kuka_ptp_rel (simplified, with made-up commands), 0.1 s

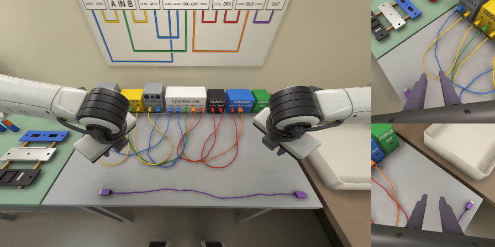R joints 106 50 -110 133 -107 101 -39, 389 -287 120, 26 -42 -87, -86 -51 -1, 30. L joints 105 39 -108 132 -102 101 -31, 384 238 121, 27 42 -87, 85 -53 1, 30. Torso joints 332. Base. Head 0 48. Camera 149 0 500, 67 0 -74, 0 -100 0

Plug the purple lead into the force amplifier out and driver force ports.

R: PTP_REL {A1 -0.39, A2 1.78, A3 -0.58, A4 0.98, A5 0.56, A6 0.72, A7 2.74}
L: PTP_REL {A1 1.21, A2 -0.88, A3 -1.90, A4 0.98, A5 2.06, A6 -0.78, A7 5.13}
SET_torso({t1 -1.5})
